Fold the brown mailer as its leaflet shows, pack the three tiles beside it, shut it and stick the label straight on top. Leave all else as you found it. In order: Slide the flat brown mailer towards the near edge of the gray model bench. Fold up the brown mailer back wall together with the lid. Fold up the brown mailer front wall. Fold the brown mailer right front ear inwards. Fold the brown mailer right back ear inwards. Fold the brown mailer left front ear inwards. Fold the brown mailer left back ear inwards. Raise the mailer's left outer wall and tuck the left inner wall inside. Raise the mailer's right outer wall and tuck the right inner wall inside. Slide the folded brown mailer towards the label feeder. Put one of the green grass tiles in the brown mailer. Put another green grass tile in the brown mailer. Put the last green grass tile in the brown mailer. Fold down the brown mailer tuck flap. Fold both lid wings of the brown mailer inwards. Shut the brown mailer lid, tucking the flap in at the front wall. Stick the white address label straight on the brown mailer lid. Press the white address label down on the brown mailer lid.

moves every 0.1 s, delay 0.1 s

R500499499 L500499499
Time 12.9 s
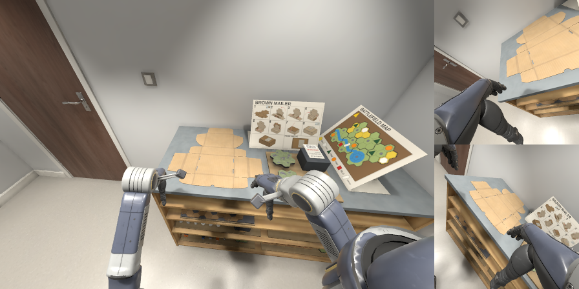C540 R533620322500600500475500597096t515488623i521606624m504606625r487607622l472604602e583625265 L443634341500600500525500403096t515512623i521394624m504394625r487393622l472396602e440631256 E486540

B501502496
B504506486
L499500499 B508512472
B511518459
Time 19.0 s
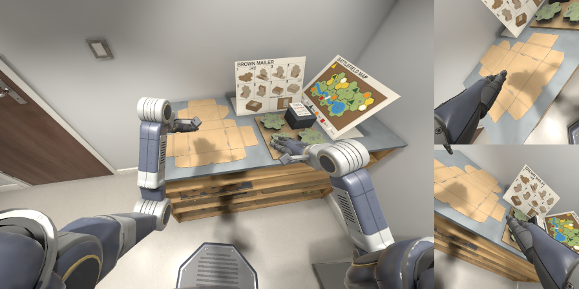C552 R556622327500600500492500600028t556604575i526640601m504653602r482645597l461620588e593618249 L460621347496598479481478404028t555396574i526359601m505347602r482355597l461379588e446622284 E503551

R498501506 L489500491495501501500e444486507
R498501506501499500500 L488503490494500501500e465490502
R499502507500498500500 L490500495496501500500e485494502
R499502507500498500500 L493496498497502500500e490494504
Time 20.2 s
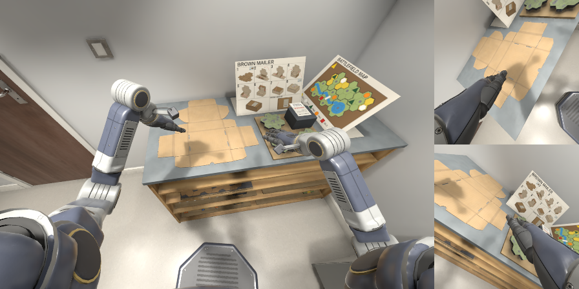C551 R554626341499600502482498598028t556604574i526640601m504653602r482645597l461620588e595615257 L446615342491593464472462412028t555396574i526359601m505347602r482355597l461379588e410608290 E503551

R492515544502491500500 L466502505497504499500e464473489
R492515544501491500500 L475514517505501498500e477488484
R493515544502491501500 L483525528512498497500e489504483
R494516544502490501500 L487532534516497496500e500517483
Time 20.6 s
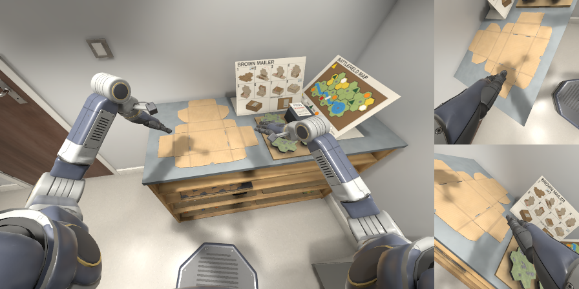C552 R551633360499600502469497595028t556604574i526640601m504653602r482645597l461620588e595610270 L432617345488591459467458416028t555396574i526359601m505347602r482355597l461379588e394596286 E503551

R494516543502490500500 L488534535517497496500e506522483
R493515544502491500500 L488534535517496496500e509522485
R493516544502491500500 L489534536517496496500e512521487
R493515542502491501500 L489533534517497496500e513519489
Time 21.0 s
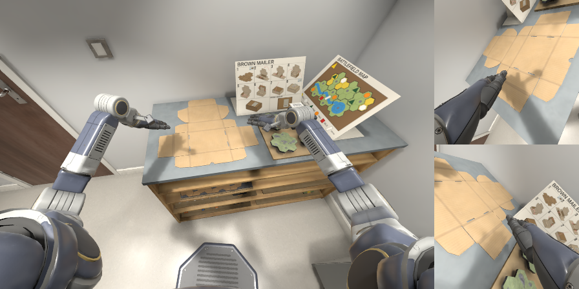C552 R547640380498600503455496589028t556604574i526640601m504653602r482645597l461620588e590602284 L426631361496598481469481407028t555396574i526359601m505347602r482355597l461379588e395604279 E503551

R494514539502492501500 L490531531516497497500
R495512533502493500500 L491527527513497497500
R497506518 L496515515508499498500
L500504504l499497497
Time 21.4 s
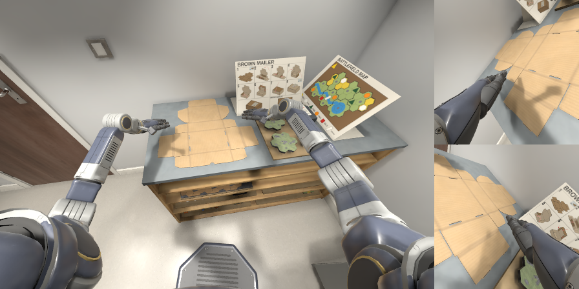C552 R545646397496600504444494583028t556604574i526640601m504653602r482645597l461620588e578594298 L422645376501600503473503404028t555396574i526359600m505347602r482355597l460379587e400611275 E503551

hold
R501499497501500500500
hold
R500500499 Ll500501501
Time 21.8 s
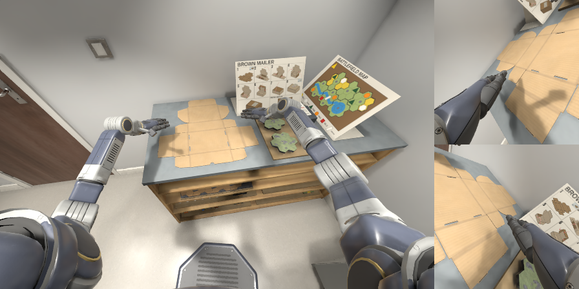C552 R544647398496600505443494582028t556604574i526640601m504653602r482645597l461620588e577594300 L421647377502600506473506404028t555396574i526359600m505347602r482355597l460376584e401612274 E503551

hold
R500499498 L501499499
hold
hold
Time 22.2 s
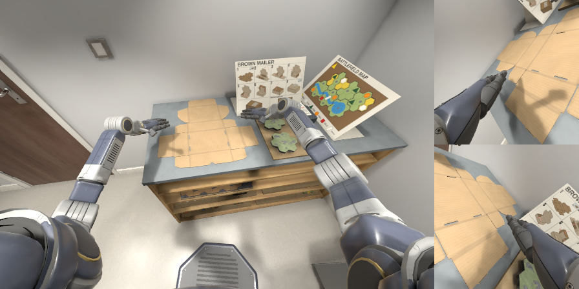C552 R544647398497600505443494582028t556604574i526640601m504653602r482645597l461620588e577594299 L422647377502600505473506404028t555396574i526359600m505347602r482355597l460377585e401612274 E503551

L501499498
hold
R500499498 L500499499
R500498498e500500502 Le499501503
Re501502502 Le498503503
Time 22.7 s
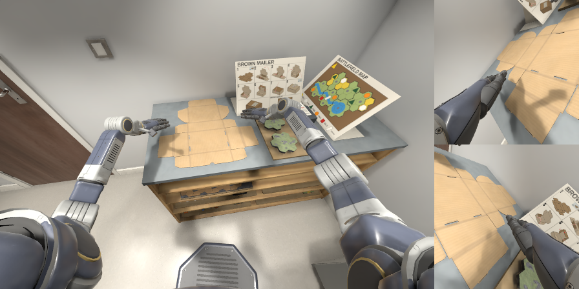C552 R544647398497600505443494582028t556604574i526640601m504653602r482645597l461620588e577594299 L422647377502600505473506404028t555396574i526359600m505347602r482355597l460377585e401612274 E503551

Re501505502 L501498499e498505503
Re501506502 Le497507504
Re502508503 Le497508505
Re502509503 Le496510505
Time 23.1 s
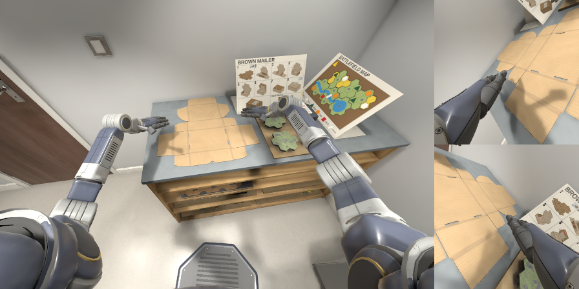C552 R544643398497600505443494582028t556604574i526640601m504653602r482645597l461620588e579593299 L422643377502600506473506404028t555396574i526359600m505347602r482355597l460377585e400611275 E503551

Re502510503 L500498499e496510506
Re502511503 Le496511506
Re502511504 Le496511507
Re502511504 Le495511507
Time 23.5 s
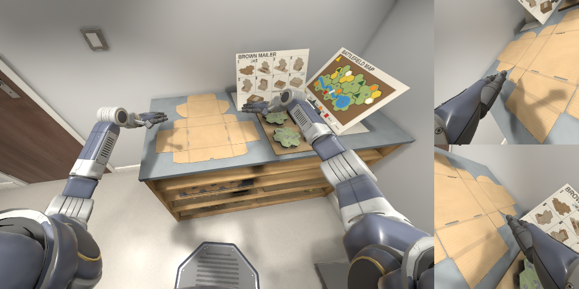C552 R544636398497600505443494582028t556604574i526640601m504653602r482645597l461620588e581590300 L422635377502600506473506404028t555396574i526359600m505347602r482355597l460377585e398608277 E503551

Re502511504 Le495511507
Re501511504 Le496511507
Re501510504 Le496511507
Re501510504 Le496510507
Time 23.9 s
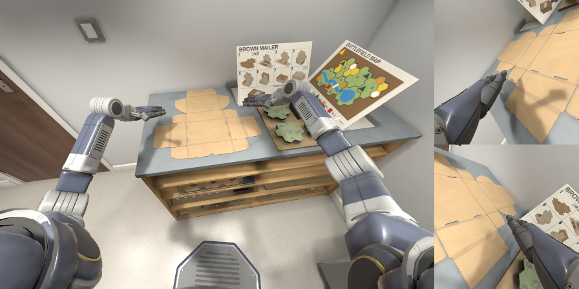C552 R544627398497600505443494582028t556604574i526640601m504653602r482645597l461620588e582587301 L422626377502600506473506404028t555396574i526359600m505347602r482355597l460377585e396604279 E503551

Re500510504 Le496510507
Re500510504 L500499499e497510507
Re500509504 Le497509507
Re499507504 L500500499e497507506
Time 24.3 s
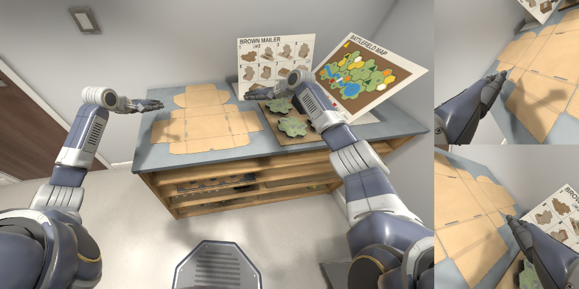C552 R544618398497600505443494582028t556604574i526640601m504653602r482645597l461620588e583583302 L422617377502600506473506404028t555396574i526359600m505347602r482355597l460377585e394600282 E503551

Re499505503 Le498505505
R500500499e498504503 Le499504504
Re498503502
hold
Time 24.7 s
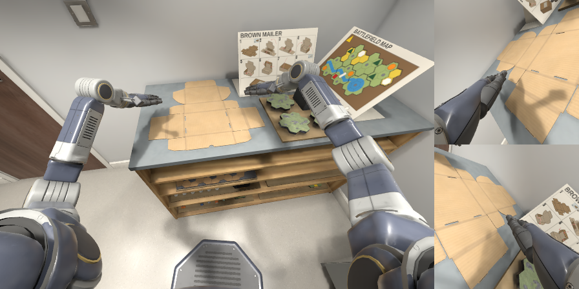C552 R544612398497600505443494582028t556604574i526640601m504653602r482645597l461620588e584580303 L422612377502600505473506404028t555396574i526359600m505347602r482355597l460377585e393597283 E503551

hold
hold
hold
R500517498 L500517498
R500533497 L500533497499499501500
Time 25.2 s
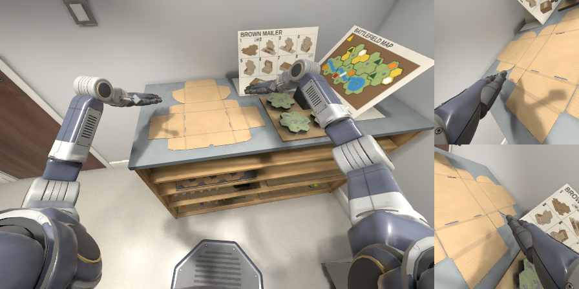C552 R544611398497600505443494582028t556604574i526640601m504653602r482645597l461620588e584580303 L422611377502600506473506404028t555396574i526359600m505347602r482355597l460377585e393597284 E503551

R500536497499500500500 L499536497
R501530497 L499531497
R500523497 L500524497
R500518498500500499500 L500517498
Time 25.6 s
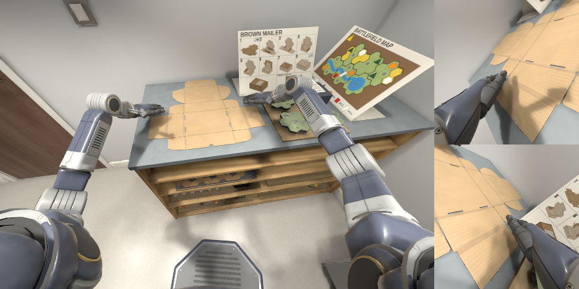C552 R544625397497600504443494582028t556604574i526640601m504653602r482645597l461620588e582587301 L421625376501600504474505404028t555396574i526359600m505347602r482355597l460377585e396604279 E503551

R500514499 L501513499
R500512499 L501512499
R501507499 L500507499
hold
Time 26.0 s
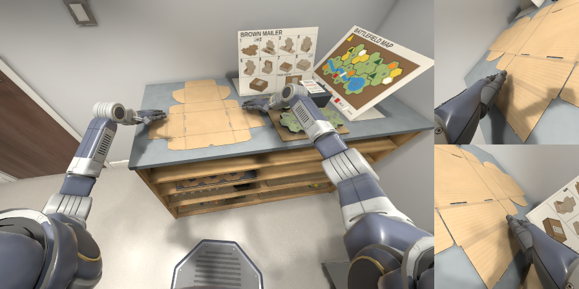C552 R544632398497600504443495582028t556604574i526641600m504654602r482645597l461620588e581590300 L421632376501600505474505404028t555396574i526359600m505347602r482355597l460377585e398607277 E503551

Ri500503496 Li500498497m499501500
hold
Ri501503496 L500501499m499501501
R500503498i501503495m500498502 L500503499i501498496m499501502
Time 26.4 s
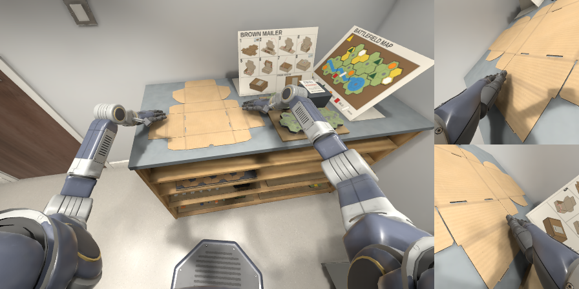C552 R544633398497600505443494582029t556604574i526642599m505655601r482645597l461620588e581590300 L421633377501600505474505404029t555396574i526358599m505346601r482355597l460377585e398608277 E503551

R500506499i501503495 L500505499i501498496m499500501
Ri501502495 L500505499i501498496m500502503
R500504499m499496504 Li501499496e497497503
Ri500501497 Lm500503503
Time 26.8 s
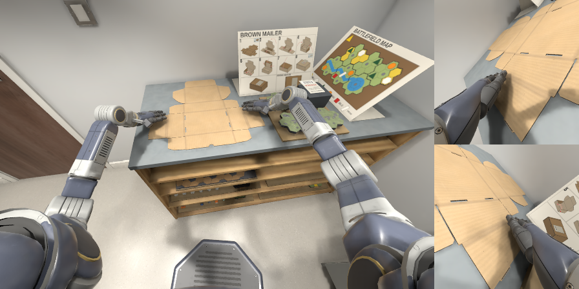C551 R544634398497600506443493582031t556604574i527644597m505656599r482645597l461621588e580591300 L421634377501600506474506404031t555396574i526357597m504344599r482355597l460377585e398609277 E503551

Ri500500501 Li501501498
R501501499i499498504m500496505 Li500499500m499504504
R501498497497500499500i500499503r500499501 L501498498497500501500i499501503m499505506
R501494494e503493503 L502494495496500501500i499502504
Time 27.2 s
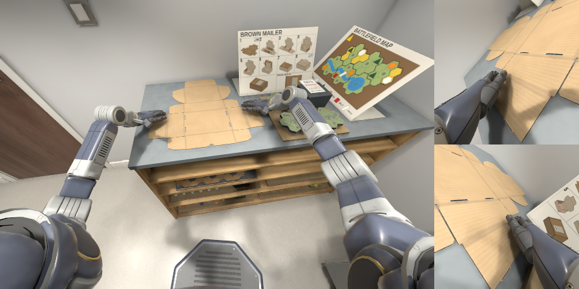C551 R544634398497600506443493582031t556604574i527644596m504656599r482645597l461621588e581591300 L421634377501600506474506404031t555396574i527356594m505344599r482355597l460377585e397608277 E503551

R501493489496500497500m500495506e506493500 L503493490495500501500i500501502
R500493483495500496500i500501499m500495506e507495499 L506493484494500501500m500505506
R500492476493500496500i500501498m500495506 L508492477492500502500m501505505
R501491471491500495500 L509491472491500503500i500500499
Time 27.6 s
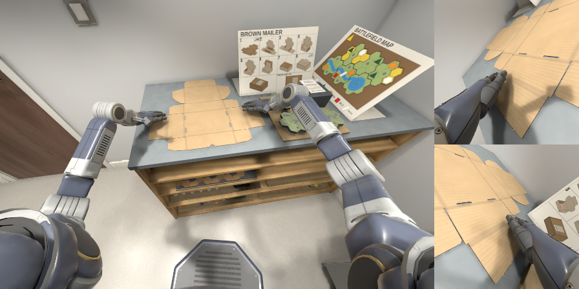C552 R544631393500600501443499582030t556604574i527644597m504653602r482644598l461621588e584589299 L423631372500600500474500403030t555396574i527356597m503346602r482355597l460377585e396607277 E503551

R501491469491500494500 L509491472490500503500i500499498
R501492470491500494500i500501498 L509492473490500502500i500499499m502503504
R501493472492499495500i500501498m502497503 L509493474491501502500i500500501m502503504
R501494473493499496500i500501498 L508495474492501502500i500501501m502503503
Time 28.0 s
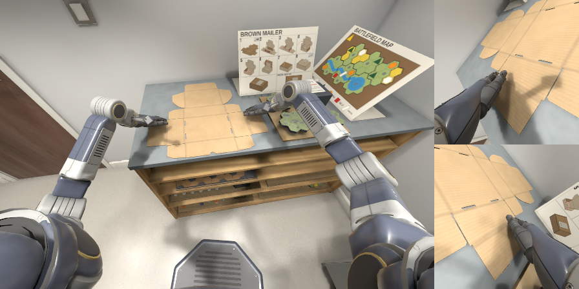C552 R545627380508599489444513582029t556604574i527643598m503652603r482644598l461621588e589588296 L426627360496599487475487404029t555396574i527355595m503348603r482355597l460377585e395605277 E503551

R500497473i500502497e510500492 L508497474m502502502e497500495
R501500473498500499500 L508499475
R501500474i500503497m502498502 L507500476
R501500475 L507500477
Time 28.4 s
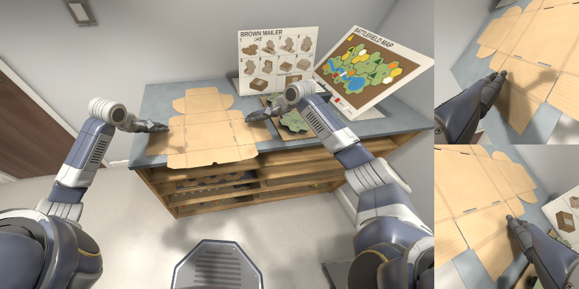C552 R546625369511598484444519581028t556604574i526641600m504652603r482644598l461621588e594589292 L430625349494598481474481405029t555396574i527357597m504348603r482355597l460377585e394606273 E503551

R501501477 L507500478
R501501479i500502497m501499502 L506500480m501501502
R500500480i500501499 L506501481
R500500481i500500499m501498502 L505501483m501501502
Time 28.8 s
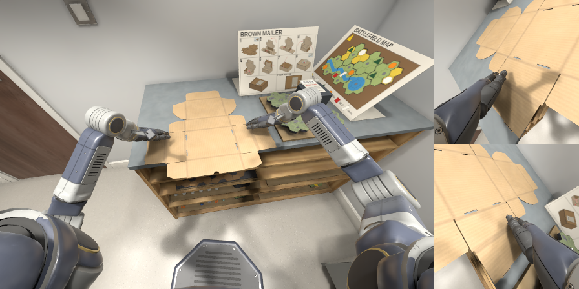C551 R546625359511598484444520581030t556604574i527644597m505653602r482644598l461621588e597594286 L432625340495598481474480405029t555396574i527356596m504347603r482355597l460377585e395610268 E503551

R501500483i500499501m501499501 L505500485
R501500485m501499501 L504500486m501502502e499501494
R500500488m501498502 L504500488m501506506
R500500490m501498502 L502500490m501502501
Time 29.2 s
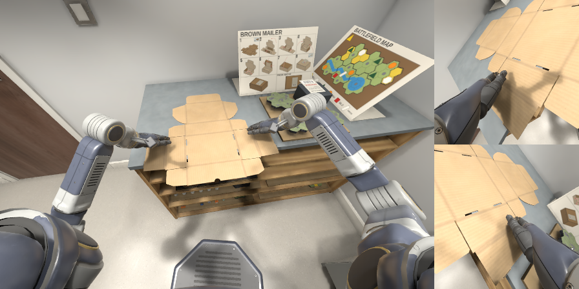C551 R546625351511598484445520581030t556604574i527644596m505654602r482644598l461621588e599596281 L434626333494598481474480405029t555396574i527356596m504347603r482355597l460377585e396613263 E503551

R500500494e502498499 L502501493m501500499
R500500497m501498502e502496501 Lm502499497
Lm502499497
Lm502499497
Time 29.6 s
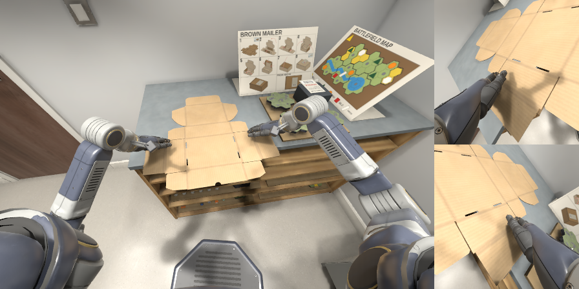C551 R546625349511598484444520581030t556604574i527644597m504653602r482644598l461621588e600596279 L435625331495598482474481405028t555396574i527356596m504349605r482355597l460377585e396614262 E503551

Lm502499496
Lm502499495
R501498499500499500500 L497500501499501500500m502499495
R505487496502493501500 L483493510503506499500m501498496
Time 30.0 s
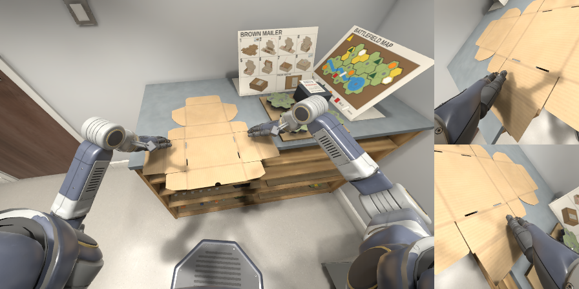C551 R546625349511598484444520581029t556604574i527644597m504653602r482644598l461621588e600596279 L435626331495598481474480405029t555396574i527356596m505347601r482355597l460377585e396614262 E503551

R507476491504486503500 L469487519508511497500m500498499
R504479483504483505500m499501499 L468491525510513495500m499498500
R499489476503482505500m499502498 L475500528510514494500
R496497472503482505500 L482507531510514493500m499502504
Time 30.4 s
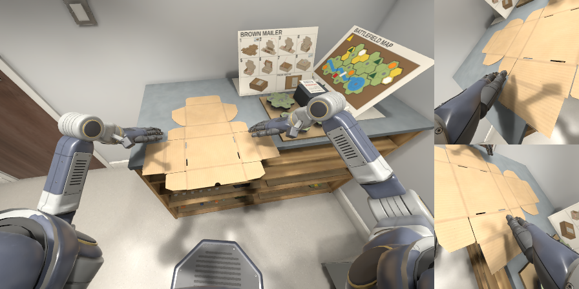C551 R548618344509599491428512568029t556604574i527644597m505652603r482644598l461621588e603596276 L424623340498600493458492410030t555396574i527356596m505345598r482355597l460377585e394612260 E503551

R495500470503483505500 L486511533510514493500
R494501469503483505500e502511479 L487512533511514493500
R494501469503483505500 L487512532511514493500
R493503469502483505500 L487512532511514493500
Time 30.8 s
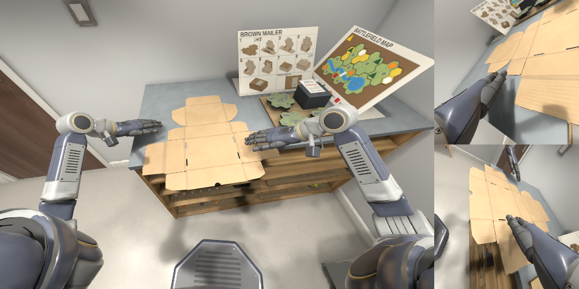C551 R545618331503600498411503546030t556604574i527644597m504653602r482644598l461621588e604601267 L418627356509599507439511421029t555396574i527356596m505347602r482355597l460377585e394611262 E503551

R492506470502483505500 L487513532510514493500
R489512471502482504500 L489515532510514493500
R486516471501482504500 L492517530509514493500
R487517475500485504500 L498519525508513493500
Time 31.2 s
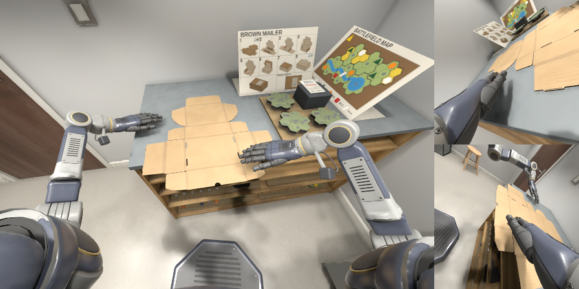C551 R541622318496600502402496521030t556604574i527644597m504653602r482644598l461621588e602608258 L413634371524595518426530439029t555396574i527356596m505347602r482355597l460377585e395608273 E503551

R490516480500487504500 L504521521506513493500
R493516485500490502500e495507491 L505517514504510495500
R496517491e496506491
R499517495e495507491 L500501499
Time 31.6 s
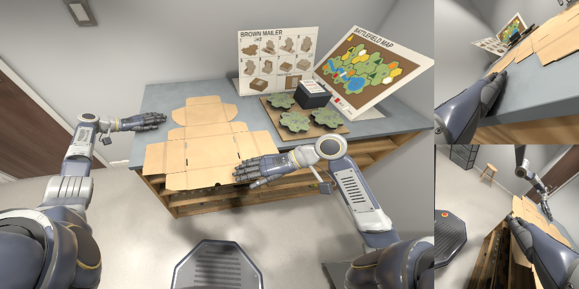C552 R536629310492600501400492503030t556604574i527644597m504653602r482644598l461621588e599613252 L415641379536591520421541455029t555396574i527356596m505347602r482355597l460377585e399600288 E503551

R500516497e494507491
R501516498e494506492
R501517498e495505492
R500513498
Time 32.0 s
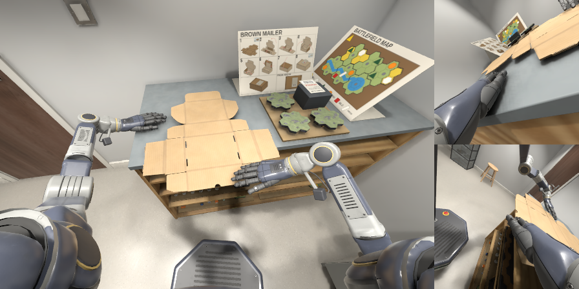C551 R536637310491600501400491504030t556604574i527644597m504654601r482645598l461621588e596616248 L415641379535591520421541455029t555396574i527356596m505347602r482355597l460377585e399600288 E503551

R500505499500500500500r501500500
hold
hold
hold
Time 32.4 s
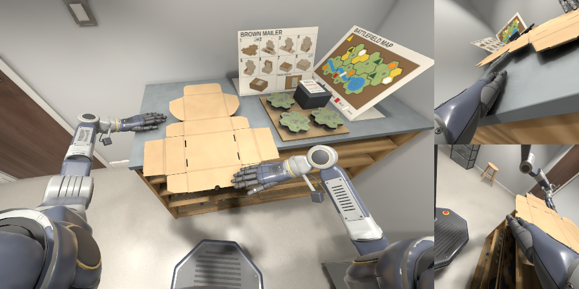C551 R536639309491600501400491504030t556604574i527644597m504654602r483645597l461621588e595617246 L415641379535591520421541455029t555396574i527356596m505347602r482355597l460377585e399600288 E503551

hold
Rr500499501
L500499498
hold
Rr500499502
hold
Rr499499502
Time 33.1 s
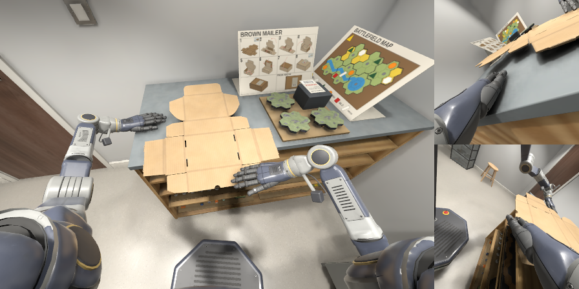C551 R536639310491600501400491504030t556604574i527644597m504654602r483645597l461621587e595617246 L414641379535591520421541455029t555396574i527356596m505347602r482355597l460377585e399601288 E503551

Rr499500500 L504499500
Rr499498502 L519499502
Rr500496504l499503497 L533499504e506509497
Rr500500499 L539499505
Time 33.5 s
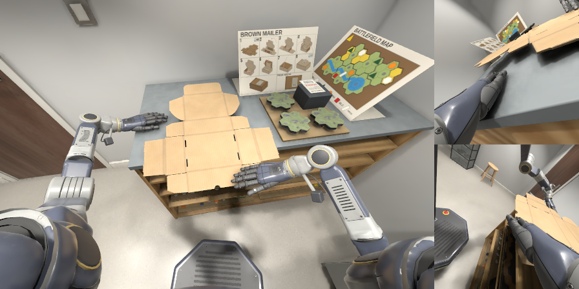C551 R536639310491600501400491504030t556604574i527644597m504654602r482644599l460621587e595617246 L418641379535591520421541454029t555396574i527356596m505347602r482355597l460377585e400602288 E503551

L540499505
Rr500504494 L539500505
Rr500504494l500499501 L539500505
Rr499504494 L539499506
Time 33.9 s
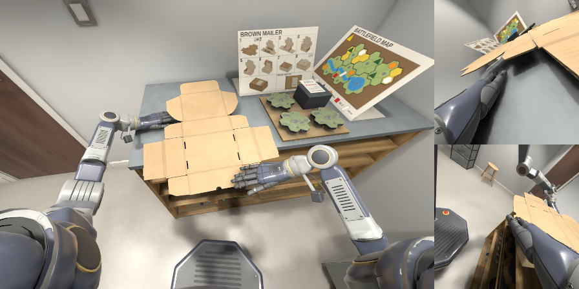C551 R536639310491600501400491504030t556604574i527644597m504654602r483642602l460624584e595617246 L435641382535591520421540455029t555396574i527356596m505347602r482355597l460377585e404606287 E503551

Rr499504494 L535499505e509502505
Rr499503494 L520499502
Rr499503494 L506499500
Rr499503494
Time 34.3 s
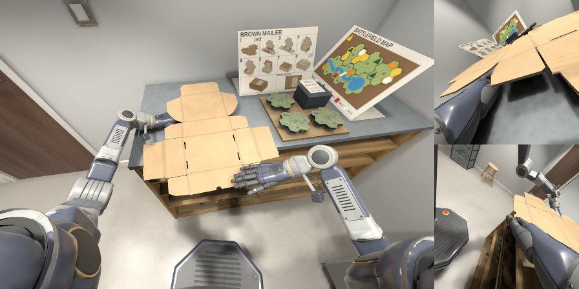C551 R536639309491600501400491504030t556604574i527644597m504654602r483644600l460623585e594617246 L449641385535592520421540454029t555396574i527356596m505347602r482355597l460377585e407608289 E503551

Rr499503493
Rr499503493
Rr499502494
Rr500499501
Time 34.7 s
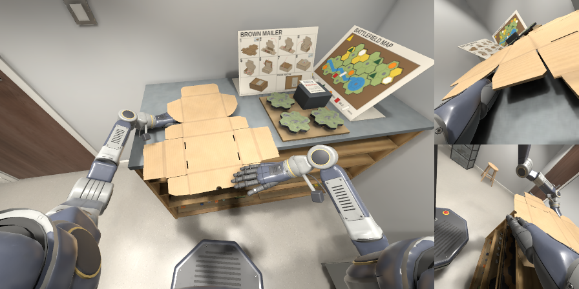C551 R536639309491600501400491504030t556604574i527644597m504654602r482646595l460623585e595617246 L449641385535591520421541455029t555396574i527356596m505347602r482355597l460377585e408608289 E503551

R500492499500500501500r500501501
R500481499r500501501
R497476502500500502500r501498503
R493478506500501504500r501497504
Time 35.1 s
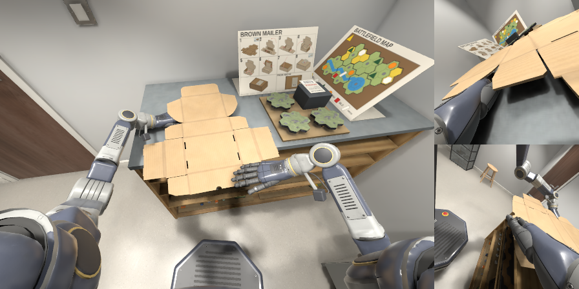C551 R536635310490600500401490504030t556604574i527644597m504654602r482648593l460623585e596616247 L449641385535591520421541455029t555396574i527356596m505347602r482355597l460377585e408608289 E503551

R486484515501503505500
R478490525501505507500
R471495531501506508500
R467498532501507509500e490500524
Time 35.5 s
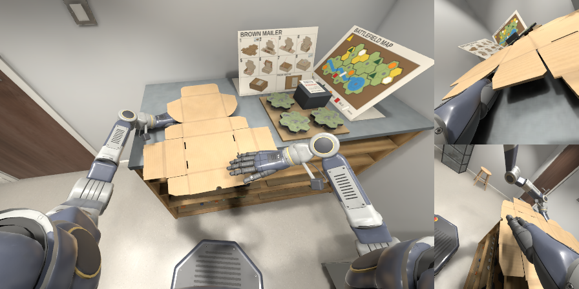C551 R530628317483598502402483508030t556604574i527644597m504654602r483645597l460623585e595615256 L449641385535591520421541455029t555396574i527356596m505347602r482355597l460377585e408608289 E503551

R464502530501508507500
R462507527502510505500
R463510524502511504500
R466512521502511503500 L500500499501501499500
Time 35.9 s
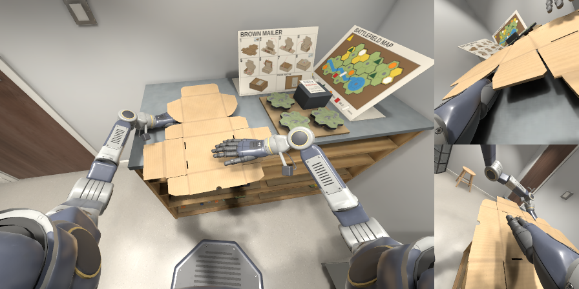C552 R513629330473596505406473519030t556604574i527644597m504654602r483645597l460623585e590616265 L449641385535591520421541455029t555396574i527356596m505347602r482355597l460377585e408608289 E503551

R475514515502508502500 L501501500501502498500
R487517507 L501501500501502498500
R495518502501501501500e496504496 L501500499501502498500
R499519500 L501499498501503498500
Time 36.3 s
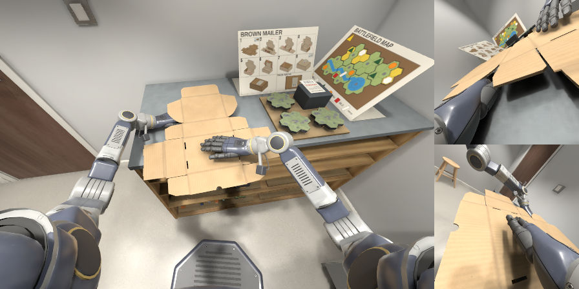C552 R503635337471595509409470529030t556604574i527644597m504654602r483645597l460623585e584618268 L449641385538590521421543457029t555396574i527356596m505347602r482355597l460377585e409608289 E503551

R501515499 L501498499501502499500
R501509498m500497503r500498503
Rm500496505
Ri500498503r500496505
